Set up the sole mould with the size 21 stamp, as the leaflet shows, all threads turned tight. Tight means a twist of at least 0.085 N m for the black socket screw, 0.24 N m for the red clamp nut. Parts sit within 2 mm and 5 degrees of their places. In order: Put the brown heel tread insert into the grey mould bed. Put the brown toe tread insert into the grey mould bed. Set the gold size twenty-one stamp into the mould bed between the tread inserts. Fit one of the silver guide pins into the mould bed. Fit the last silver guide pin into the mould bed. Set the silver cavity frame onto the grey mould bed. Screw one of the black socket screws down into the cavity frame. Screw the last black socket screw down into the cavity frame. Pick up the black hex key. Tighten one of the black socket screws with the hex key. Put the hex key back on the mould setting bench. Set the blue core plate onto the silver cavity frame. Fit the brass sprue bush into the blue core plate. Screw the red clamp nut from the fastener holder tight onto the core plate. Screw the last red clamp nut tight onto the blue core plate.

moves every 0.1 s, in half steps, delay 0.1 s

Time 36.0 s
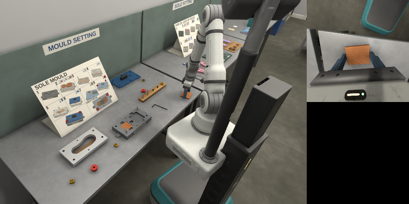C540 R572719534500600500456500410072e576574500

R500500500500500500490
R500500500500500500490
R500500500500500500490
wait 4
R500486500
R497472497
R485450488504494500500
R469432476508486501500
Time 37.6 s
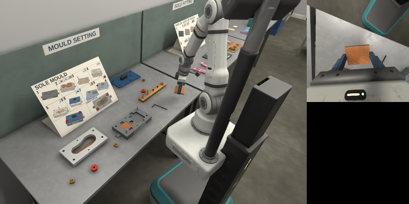C540 R549697515499600504490504401072e571560471

R405472422492450497500
R404476420494448498500
R404480420497450501500
R401486421502450505500
R399490422505450508500
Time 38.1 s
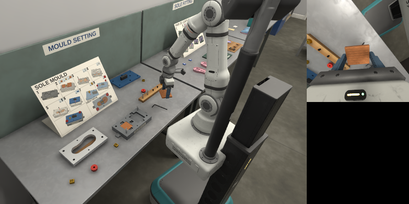C540 R524693495498600503536504407072e566557459

R399492422508450512500
R399496422508452514500
R400502420503454510500
R403510421499456502500
R414522427495462490500
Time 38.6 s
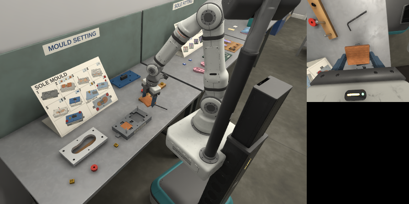C540 R501693476490599505568510427072e556559453

R429534438492470480500
R455550460493482485500
R481558482496492492500
R497548497
R497534501
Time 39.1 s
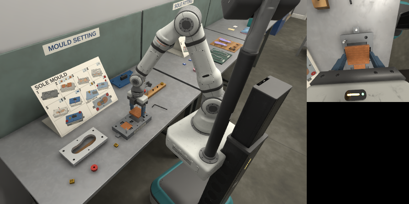C540 R491706467500600500578500438072e536567454

R499516502
R502504501
hold
hold
hold
hold
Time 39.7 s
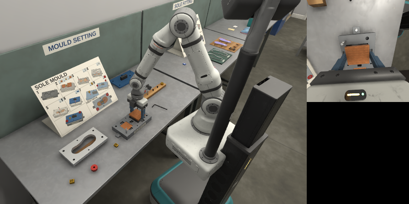C540 R491708467500600500578500438072e534568455

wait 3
R498504499
R499512497
R499514497
R500512500
R502508501
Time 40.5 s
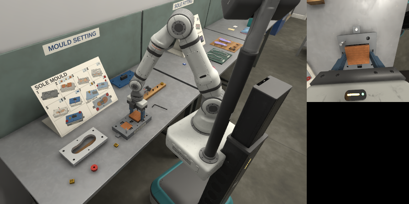C540 R490711467500600500578500438072e532570456

R500506500
hold
hold
hold
R500502500
R500508500
